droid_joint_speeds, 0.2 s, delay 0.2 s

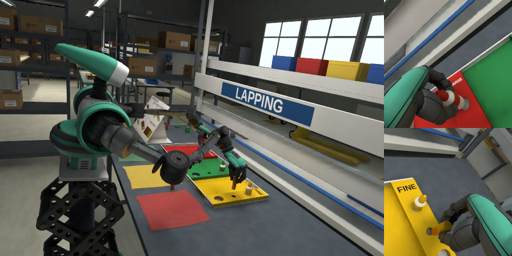R joints 70 42 -57 86 32 -103 87, 601 -307 962, 1 1 -100, 51 -86 0, 14, tips 15 29 124, 24 58 126, 6 58 125, -10 43 56, -22 42 50. L joints 79 32 -69 69 51 -65 37, 687 180 944, -1 0 -100, -100 0 1, 23, tips 15 -26 124, 24 -64 126, 6 -64 125, -10 -43 56, -22 -41 51. Torso joints 263. Base. Camera -85 -1187 1491, 43 86 -27, 90 -41 11

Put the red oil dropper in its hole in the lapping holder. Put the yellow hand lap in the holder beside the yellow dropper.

[0.00, 0.00, 0.00, 0.00, 0.00, 0.00, 0.00, 1.00, 0.000, 0.000, 0.000, 0.000, 0.000, 0.000, 0.000, 0.000, 0.000, 0.000, 0.000, 0.000, 0.000, 0.000, 0.000, 0.03, 0.01, -0.13, -0.03, 0.05, 0.09, 0.04, 0.91, 0.000, 0.000, 0.000, 0.000, 0.000, 0.000, 0.000, 0.000, 0.000, 0.000, 0.000, 0.000, 0.000, 0.000, 0.000, -0.002, 0.000, 0.000, 0.00]
